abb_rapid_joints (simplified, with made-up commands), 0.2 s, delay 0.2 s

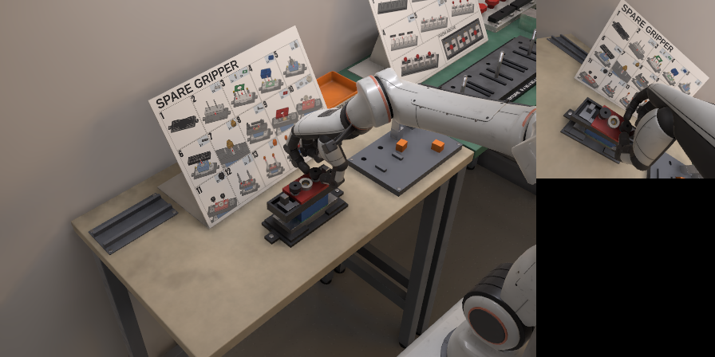R joints -1 -22 126 -11 44 -12, 507 29 94, 1 0 -100, 100 2 1, 15, tips 22 40 155, 29 90 157, 9 64 98, -14 60 88, -31 58 79. Torso joints 345. Base. Camera -168 690 942, 58 -46 -67, -65 -76 -4
MoveAbsJ [-0.8,-21.9,126.3,-10.9,44.3,-12.1], v10, fine, tool0;
g_MoveTo 15.2;
Set_thumb [22.0,40.4,155.2];
Set_index [29.0,90.0,156.5];
Set_middle [8.9,63.8,97.9];
Set_ring [-13.8,59.6,88.4];
Set_little [-30.8,58.4,79.3];
Set_torso [344.8];
Set_base [0.0,0.0,0.0];

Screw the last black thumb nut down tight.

g_MoveTo 0.2;
Set_thumb [10.5,52.1,154.0];
Set_index [39.4,79.1,155.6];
Set_middle [8.9,63.9,97.4];
Set_ring [-13.9,59.6,88.6];
Set_little [-30.0,58.5,78.4];
Set_base [0.2,-0.1,0.0];
